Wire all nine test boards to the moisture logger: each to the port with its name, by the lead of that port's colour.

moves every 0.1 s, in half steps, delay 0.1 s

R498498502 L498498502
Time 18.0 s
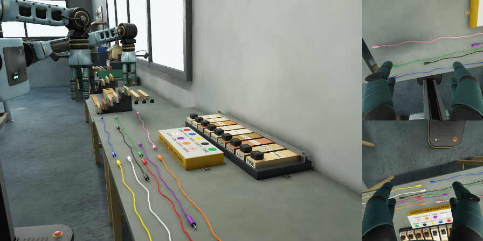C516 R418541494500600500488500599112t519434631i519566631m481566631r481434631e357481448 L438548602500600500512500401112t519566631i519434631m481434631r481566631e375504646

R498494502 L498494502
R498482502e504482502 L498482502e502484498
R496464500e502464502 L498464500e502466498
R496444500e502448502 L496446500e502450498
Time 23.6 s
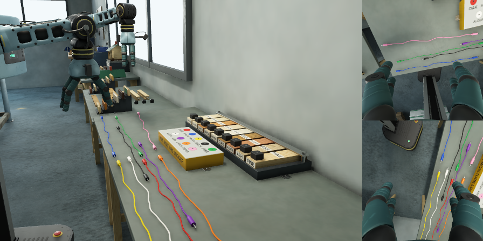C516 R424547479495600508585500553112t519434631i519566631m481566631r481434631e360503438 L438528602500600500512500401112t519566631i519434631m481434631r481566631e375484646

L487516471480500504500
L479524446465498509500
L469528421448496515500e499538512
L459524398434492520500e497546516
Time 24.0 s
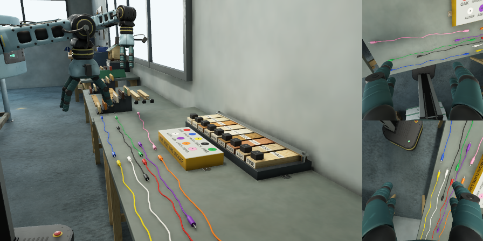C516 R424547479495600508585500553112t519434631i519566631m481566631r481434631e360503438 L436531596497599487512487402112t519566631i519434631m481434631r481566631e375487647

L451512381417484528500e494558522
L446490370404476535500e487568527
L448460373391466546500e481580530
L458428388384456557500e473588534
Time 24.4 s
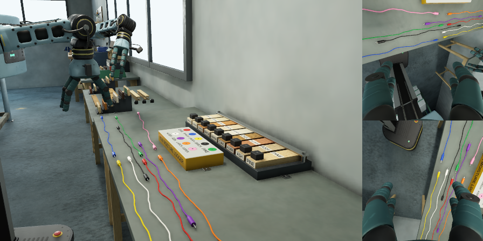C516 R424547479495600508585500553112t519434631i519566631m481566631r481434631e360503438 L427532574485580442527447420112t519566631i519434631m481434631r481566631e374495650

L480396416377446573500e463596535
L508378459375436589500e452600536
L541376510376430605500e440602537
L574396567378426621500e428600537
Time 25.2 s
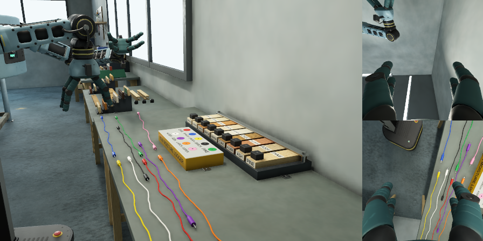C516 R424547479495600508585500553112t519434631i519566631m481566631r481434631e360503438 L443502578544464417590514542112t519566631i519434631m481434631r481566631e355525663

L538674676400456669500e385554529
L491698658402464664500
L447696634405472654500e382530521
L411672608411480638500e384516519
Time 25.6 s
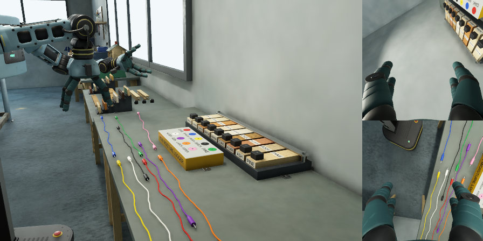C516 R424547479495600508585500553112t519434631i519566631m481566631r481434631e360503438 L450531608586494450519596522112t519566631i519434631m481434631r481566631e336534669

L390640582416486623500e392502518
L374606556423492609500e400492515
L368574532428498598500e410482514
L366546511433504588500e420474513
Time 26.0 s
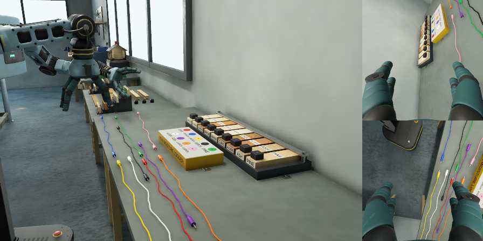C516 R424547479495600508585500553112t519434631i519566631m481566631r481434631e360503438 L432556622580533450450583475112t519566631i519434631m481434631r481566631e317535673

L368520496438510579500e431468512
L375498486443514569500e443464513
L385482479450516560500e453464512
L398472474457518550500e463466511
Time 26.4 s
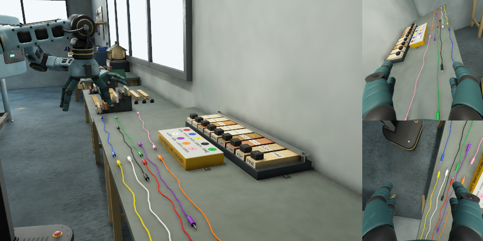C516 R424547479495600508585500553112t519434631i519566631m481566631r481434631e360503438 L410559622559544432420540456112t519566631i519434631m481434631r481566631e304530675

L412468474462518543500e471470507
L426466477469516535500e479472508
L441470482475514528500e485478507
L457476486482510518500e491482505
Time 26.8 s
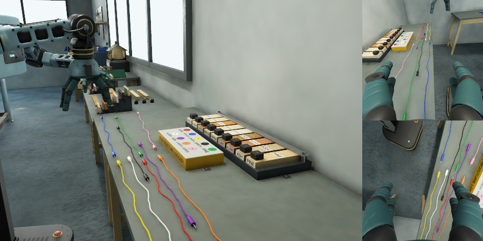C516 R424547479495600508585500553112t519434631i519566631m481566631r481434631e360503438 L395554618542540419410509458112t519566631i519434631m481434631r481566631e298525676

L473484491489508511500
L486492495493504505500
hold
hold
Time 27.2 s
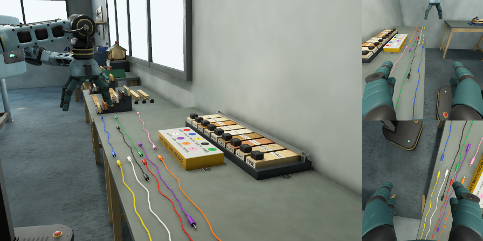C516 R424547479495600508585500553112t519434631i519566631m481566631r481434631e360503438 L391552616536538414408500462112t519566631i519434631m481434631r481566631e296522677

hold
hold
hold
L496498502
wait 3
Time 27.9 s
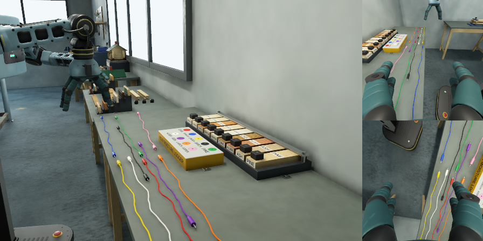C516 R424547479495600508585500553112t519434631i519566631m481566631r481434631e360503438 L390552616535537414408500462112t519566631i519434631m481434631r481566631e296523677

Rt500507500i500493500m500493500r500507500 L500498476t500493500i500507500m500507500r500493500
Rt500512500i500488500m500488500r500512500 L502500454t500488500i500512500m500512500r500488500
Rt500512500 L504500440t500488500i500512500m500512500r500488500
Rt500511500i500489500m500489500r500511500 L503500442t500489500i500511500m500511500r500489500
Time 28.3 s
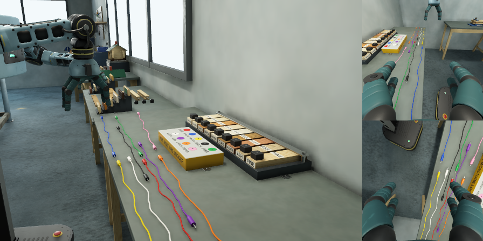C516 R424547479495600508585500553100t519443631i519558632m481558632r481442632e360503438 L391552611535537414408500462100t519558631i519442632m481442632r481558631e297522677

Rt500511500i500489500m500489500r500511500 L502498458t500489500i500511500m500511500r500489500
Rt500511500i500489500m500489500r500511500 Lt500489500i500511500m500511500r500489500
Rt500511500i500489500m500489500r500511500 Lt500489500i500511500m500511500r500489500
Rt500511500i500489500m500489500r500511500 Lt500489500i500511500m500511500r500489500
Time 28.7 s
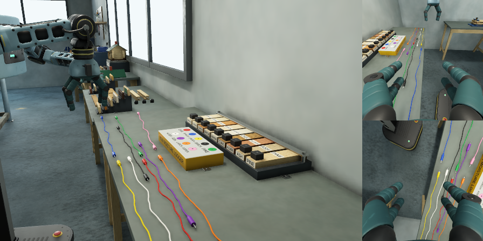C516 R424547479495600508585500553075t519456631i519546632m481546632r481454632e360503438 L392552605535538414408500462074t519544631i519454631m481454631r481546631e301521679

Rt500511500i500489500m500489500r500511500 Lt500489500i500511500m500511500r500489500
Rt500511500i500489500m500489500r500511500 Lt500489500i500511500m500511500r500489500
Rt500512500i500489500m500489500r500511500 Lt500488500i500512500m500512500r500488500
Rt500512500i500488500m500488500r500512500 Lt500488500i500512500m500512500r500488500
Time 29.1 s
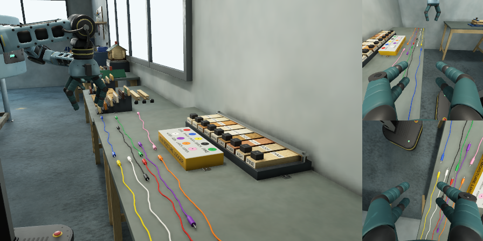C516 R424547479495600508585500553050t519469632i519534632m481534632r481466632e360503438 L392552605535537414408500462049t519531631i519466632m481466632r481534632e301521679

R498500498t500513499i500488499m500488499r500512499 Lt500487500i500513500m500513500r500488500
Rt500506499i500487499m500487499r500513499 Lt500492499i500513499m500513499r500487499
Rt500506500i500492500m500492500r500508500 Lt500494499i500506499m500506499r500494499
Rt500504500i500495500m500495500r500505500 Lt500496500i500506500m500506500r500494500
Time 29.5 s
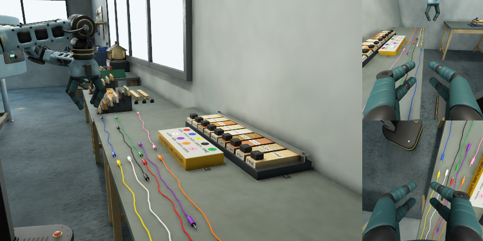C516 R424547479495600508585500553024t519481631i519521631m481521631r481479631e360503438 L392552605535537414408500462022t519518631i519480631m481480631r481521631e301521679

Rt500502500 Lt500497499i500505498m500505498r500495498
Rt500509497i500485495m500486495r500514495 Lt500486495i500522491m500522491r500478491
Rt500501500i500497500m500497500r500503500 Lt500496499i500507498m500507498r500493498
Rt500508497i500488495m500488495r500512495 Lt500502502i500498502m500498502r500501502 B501499500
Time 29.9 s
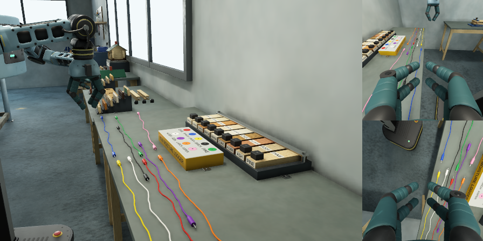C516 R424547479495600508585500553010t519487630i519513630m481513630r481487630e360503438 L392552605535537414408500462002t519510629i519491628m481491628r481509628e301521679

Rt500497502i500504502m500504502r500496502 Lt500507503r500508504 B505494500
Rt500497501 Li500493503 B511488500
Lm500497501 B516481499
Rm500503501r500497501 B521474499
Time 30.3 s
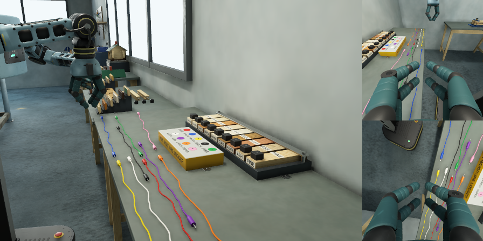C516 R427547476496600507585500553011t519486631i519513630m481513630r481487630e363503436 L394551603536537414408500462013t519515631i519486631m481486631r481514631e303521677

B527468499
B532463499
B535459498
B538455498
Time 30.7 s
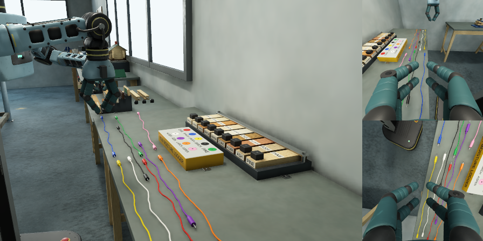C516 R441547463495600508585500552014t519485631i519515631m481515631r481485631e375503425 L408552589535537414407500462014t519515631i519485631m481485631r481515631e316521665

B541451499
B544448499
B546446498
B546446498
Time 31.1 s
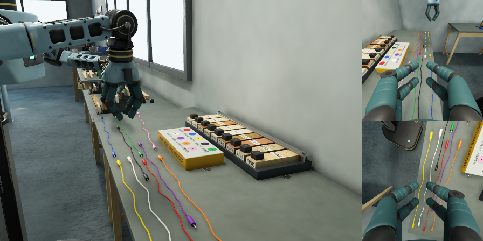C516 R461547443495600508586500552014t519485631i519515631m481515631r481485631e394503406 L429552570535537414407500462014t519515631i519485631m481485631r481515631e336521647

B546446498
B546446498
B545447498
B543449499
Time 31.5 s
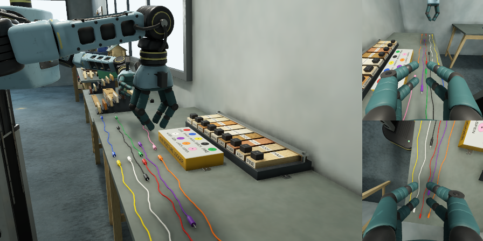C516 R482547421495600508586500551014t519485631i519515631m481515631r481485631e415503385 L451552548534537414407500463014t519515631i519485631m481485631r481515631e359521626

B541452499
B538456498
B534461498
B529465499
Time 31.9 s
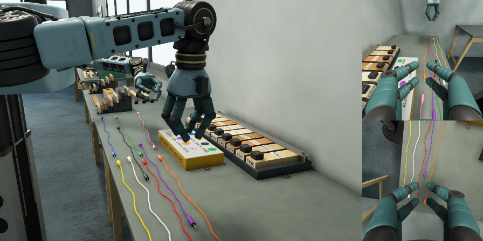C516 R501547402495600508586500551014t519485631i519515631m481515631r481485631e434503366 L471552529534538414407500464014t519515631i519485631m481485631r481515631e379521607

B524471499
B519477499
B514483500
B509489500
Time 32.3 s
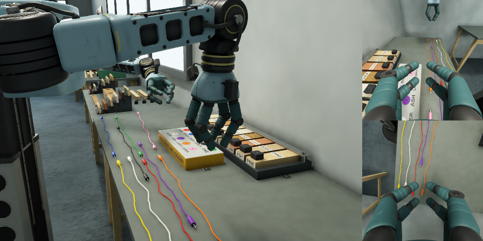C516 R512547391495600508586500551014t519485631i519515631m481515631r481485631e445503354 L482552518533538414407500464014t519515631i519485631m481485631r481515631e391521596

hold
hold
hold
hold
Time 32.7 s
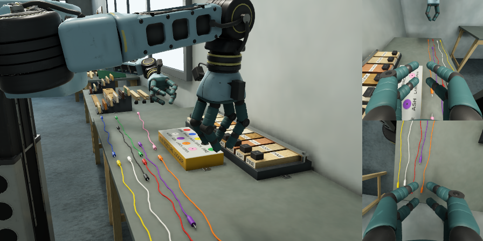C516 R513547390495600508586500551014t519485631i519515631m481515631r481485631e448503351 L483552517534537414407500464014t519515631i519485631m481485631r481515631e394521593

hold
hold
hold
hold
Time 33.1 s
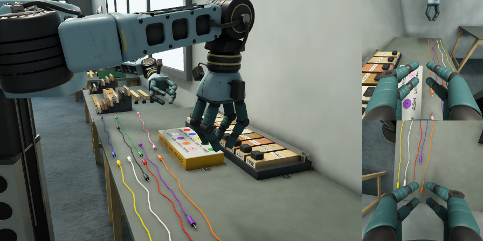C516 R513547390495600508586500551014t519485631i519515631m481515631r481485631e448503351 L483552517534537414407500464014t519515631i519485631m481485631r481515631e394521593

L492498501
L474500498498500500500
L448504495496500498500
L420522494490500495500
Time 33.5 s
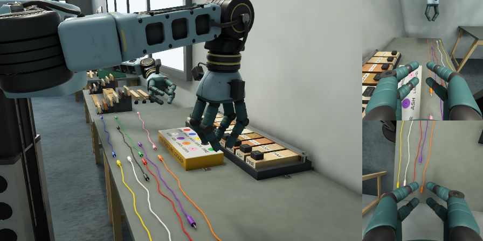C516 R513547390495600508586500551014t519485631i519515631m481515631r481485631e448503351 L481552517534537413407500464014t519515631i519485631m481485631r481515631e393521593

L398544494488502495500
L388574493486502495500e388528429
L390598492488502495500
L418612492490502497500
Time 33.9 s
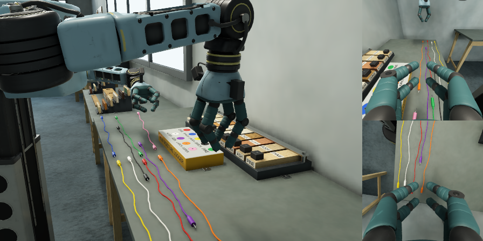C516 R513547390495600508586500551014t519485631i519515631m481515631r481485631e448503351 L465560516534530411407500464014t519515631i519485631m481485631r481515631e375527583

L448614495494502497500
L474600498496502500500
L488580499
L494556499
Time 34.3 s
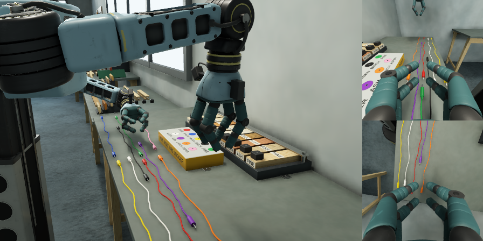C516 R513547390495600508586500551014t519485631i519515631m481515631r481485631e448503351 L456578515535525410407500464014t519515631i519485631m481485631r481515631e367532574

L496538500
L498522500
L498512502
hold
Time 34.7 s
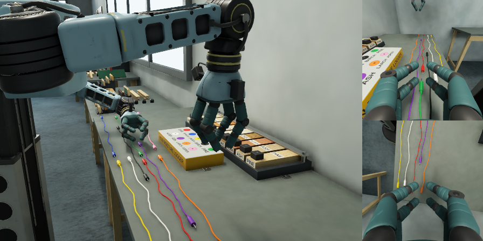C516 R513547390495600508586500551014t519485631i519515631m481515631r481485631e448503351 L456585515534525410407500465014t519515631i519485631m481485631r481515631e369536572

L498502500
hold
L498500500
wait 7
L498508500
L498520498
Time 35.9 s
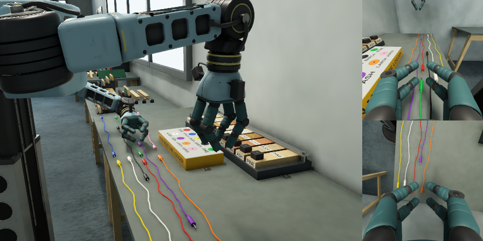C516 R513547390495600508586500551014t519485631i519515631m481515631r481485631e448503351 L456585515534526410406500465014t519515631i519485631m481485631r481515631e369536572

L498540498500502500500
L498554498
L498554500e519522492
L498542500
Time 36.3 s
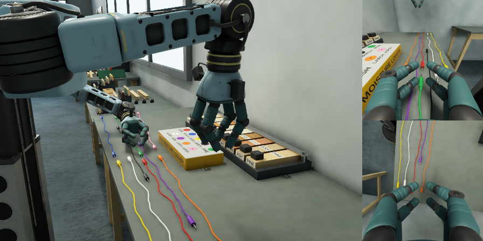C516 R513547390495600508586500551014t519485631i519515631m481515631r481485631e448503351 L456591515534525409406500465014t519515631i519485631m481485631r481515631e371539571

L498528502
L498518502
L498510502
L498506500
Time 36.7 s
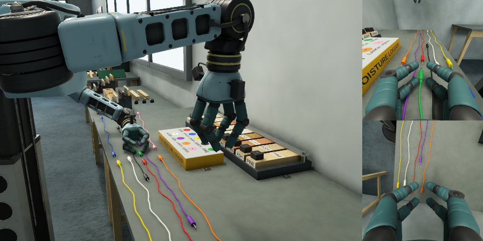C516 R513547390495600508586500551014t519485631i519515631m481515631r481485631e448503351 L456597515533525409406500465014t519515631i519485631m481485631r481515631e373542569

hold
hold
L498502500
hold
hold
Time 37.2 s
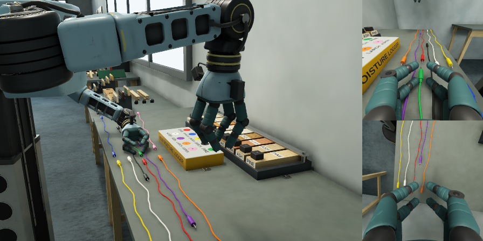C516 R513547390495600508586500551014t519485631i519515631m481515631r481485631e448503351 L456597515533526409406500465014t519515631i519485631m481485631r481515631e373542569

Lm500507500r500492499
Lm500514496r500487496
Lr500487496
hold
L502500502m500512494r500485493
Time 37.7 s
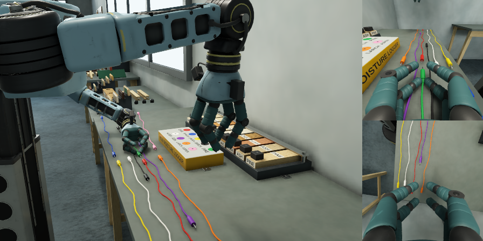C516 R513547390495600508586500551014t519485631i519515631m481515631r481485631e448503351 L455597515533526409406500466014t519515631i519485631m481492630r481511630e373542569

Lm500516490r500481491
Lm500519489
Lm500521487
Lm500521487
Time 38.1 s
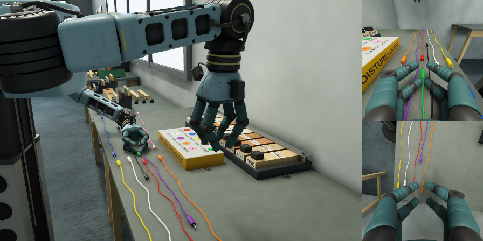C516 R513547390495600508586500551014t519485631i519515631m481515631r481485631e448503351 L456597515533526409406500465014t519515631i519485631m481493629r481510630e373542569

hold
hold
Lm500490503r500506501
Lm500488503r500507501
